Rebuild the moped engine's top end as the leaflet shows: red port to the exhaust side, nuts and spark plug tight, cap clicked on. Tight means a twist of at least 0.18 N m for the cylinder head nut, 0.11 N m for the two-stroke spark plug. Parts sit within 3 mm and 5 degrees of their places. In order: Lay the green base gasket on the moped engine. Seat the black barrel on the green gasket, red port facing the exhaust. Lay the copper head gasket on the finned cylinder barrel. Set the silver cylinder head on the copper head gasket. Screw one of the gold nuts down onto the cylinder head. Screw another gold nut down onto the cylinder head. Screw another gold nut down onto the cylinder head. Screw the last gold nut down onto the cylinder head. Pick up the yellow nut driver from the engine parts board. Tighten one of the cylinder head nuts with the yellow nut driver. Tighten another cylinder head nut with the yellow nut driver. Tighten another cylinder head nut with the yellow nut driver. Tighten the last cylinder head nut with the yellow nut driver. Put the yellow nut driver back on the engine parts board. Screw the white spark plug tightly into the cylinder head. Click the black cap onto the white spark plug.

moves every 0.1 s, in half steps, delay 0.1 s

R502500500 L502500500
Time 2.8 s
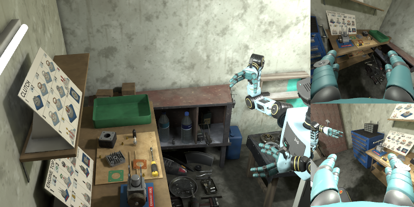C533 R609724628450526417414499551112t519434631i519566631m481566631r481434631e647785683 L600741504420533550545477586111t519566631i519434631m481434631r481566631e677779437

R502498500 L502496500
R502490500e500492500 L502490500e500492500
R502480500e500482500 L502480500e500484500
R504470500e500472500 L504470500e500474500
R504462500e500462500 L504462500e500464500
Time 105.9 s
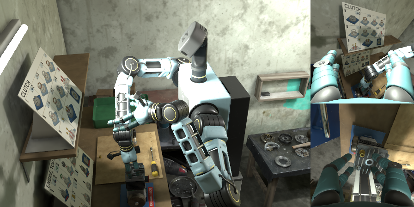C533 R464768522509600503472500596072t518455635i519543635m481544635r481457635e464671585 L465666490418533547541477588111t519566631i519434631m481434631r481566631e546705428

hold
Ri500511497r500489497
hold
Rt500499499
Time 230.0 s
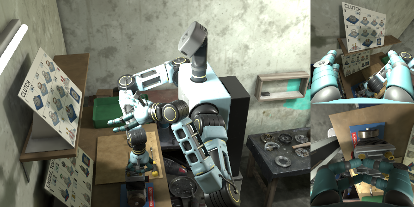C533 R474775527501600509400500503000t519491608i519508608m481505607r481495607e460701595 L465666490418533547541477588111t519566631i519434631m481434631r481566631e546705428

R504504501502502500500t500513489i500482483r500515486
R506504501502522500500
R510504501502544500500
R514504500500564500500
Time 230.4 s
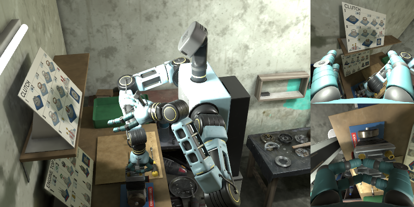C533 R474775527502600509401500513000t519491608i519508608m481505607r481496607e460701595 L465666490418533547541477588111t519566631i519434631m481434631r481566631e546705428

R516504498500572500500
R516504498500574500500
R514504496502570500500
R512504498502552500500
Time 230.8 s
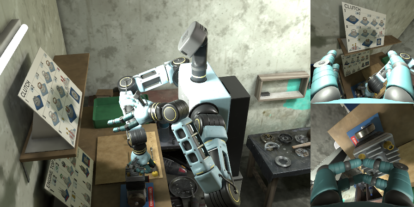C533 R476775526505600508414500551000t519491608i519508608m481505607r481496607e461704596 L465666490418533547541477588111t519566631i519434631m481434631r481566631e546705428

R508504499
hold
hold
hold
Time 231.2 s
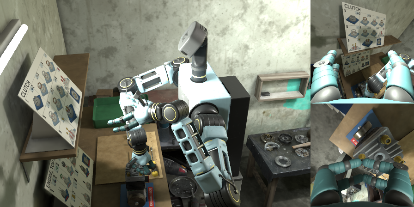C533 R477775526506600507421500561000t519491608i519508608m481505607r481496607e461705596 L465666490418533547541477588111t519566631i519434631m481434631r481566631e546705428

hold
R501478510500496500500t500507495i500490492m500492493r500508493e495482505
R498456525500492502500t500499500i500499500m500499500r500499500
R485448565499480506500t500498500i500502500m500502500r500498500
R473460607496468513500t500489501i500513502m500511500r500489500
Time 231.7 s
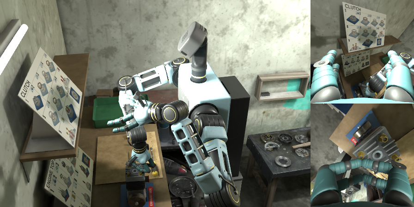C533 R476770529504600507419499558000t519491608i519506607m481506608r481493608e459701599 L465667489418532547541476588111t519566631i519434631m481434631r481566631e546705428

R464484641495456523500m500511501r500489501
R458502658495444533500m500510501e499456648
R457516664498436543500r500495501
R459524666501430546500i500502501r500497501
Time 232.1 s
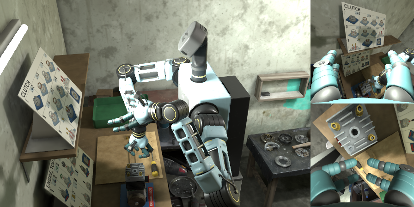C533 R470769549490599503408489538019t519482609i519517608m481517609r481484608e458697616 L465666490418532547541477588111t519566631i519434631m481434631r481566631e546705428

R461528665507426548500t500499501e549466655
R461532663513424547500e572484663
R461536661518422540500e605508669
R463540661525420533500e643526675
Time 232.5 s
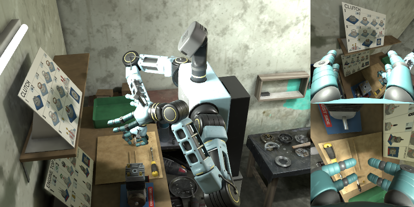C533 R462773575464593496407464499021t519481609i519518609m481518609r481482609e465691642 L465666490418532547541477588111t519566631i519434631m481434631r481566631e546706428

R461544661531420520500e664526656
R459548662538420509500e668518625
R457552662542420496500
R455556660542420484500
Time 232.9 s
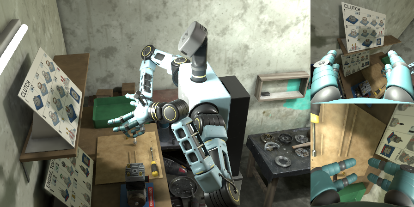C533 R455781600457590493422459453021t519481609i519518609m481519609r481482609e489695668 L465666491418533547541477588111t519566631i519434631m481434631r481566631e546705428

R452562657539422474500
R453568650536426467500
R454578642529430463500
R458588631525434464500
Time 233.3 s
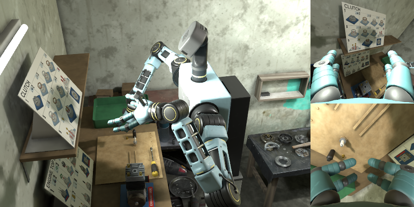C533 R447792626473596498446483418021t519481609i519518609m481519609r481482609e502694675 L465666490418533547541477588111t519566631i519434631m481434631r481566631e546705428

R463598610518442471500e445526472
R472602587513452480500e447540467
R484596555508466489500e453544466
R494582529505478495500e461540469
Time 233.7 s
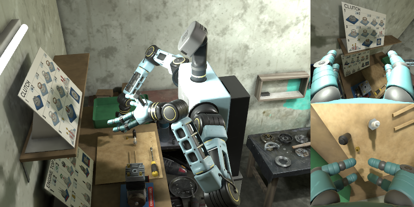C533 R441810645490599502475499403021t519481609i519518609m481519609r481482609e492699670 L465666490418533547541477588111t519566631i519434631m481434631r481566631e546705428

R499554510502488498500e470528476
hold
hold
hold
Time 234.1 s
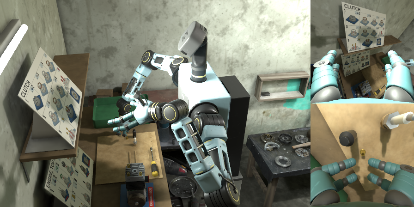C533 R441816646491600502480500402021t519481609i519518609m481519609r481482609e489702667 L465666490418533547541477588111t519566631i519434631m481434631r481566631e546705428

hold
R502500500
hold
R502508500
R502524498
R500538498
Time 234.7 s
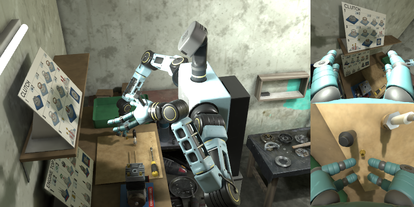C533 R441817646491600502480500402021t519481609i519518609m481519609r481482609e488703666 L465666490418533547541477588111t519566631i519434631m481434631r481566631e546705428

R500542498
R500534498
R502520498
R502508500
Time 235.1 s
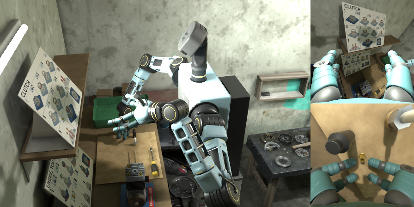C533 R441823646491600502480500402021t519481609i519518609m481519609r481482609e486706664 L465666490418533547541477588111t519566631i519434631m481434631r481566631e546705428

hold
hold
hold
hold
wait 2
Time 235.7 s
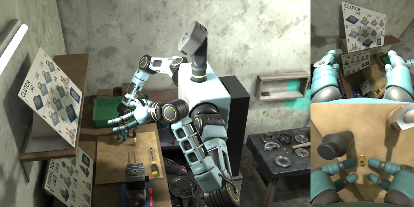C533 R441824646491600502480500402021t519481609i519518609m481519609r481482609e486707663 L465666490418533547541477588111t519566631i519434631m481434631r481566631e546705428

R502500498
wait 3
Rt500505500i500495500m500495500r500505500
hold
Rt500505500i500495500r500505500
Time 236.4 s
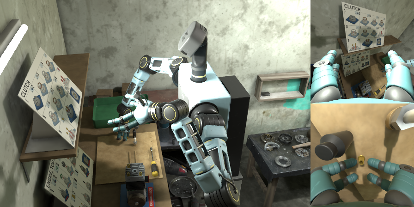C533 R441825645491600502480500402015t519485609i519515609m481516609r481485609e485707663 L465666490418533547541477588111t519566631i519434631m481434631r481566631e546705428

Rt500505500i500495500m500495500r500505500
Rt500505500i500495500m500495500r500505500
Rt500505500i500495500r500505500
Rt500500499i500500499m500495500r500505500
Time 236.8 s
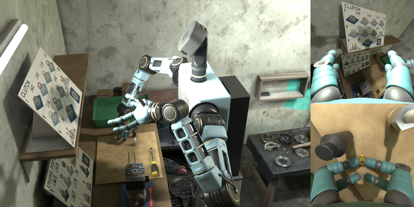C533 R441824645491600502480500402007t519489610i519512610m481511609r481489609e485707663 L465666490418533547541477588111t519566631i519434631m481434631r481566631e546705428

Rm500495500r500505500
Rm500495500r500505500
Rt500502499i500497498m500500499r500501499
Rt500504498i500495497m500498497r500502497
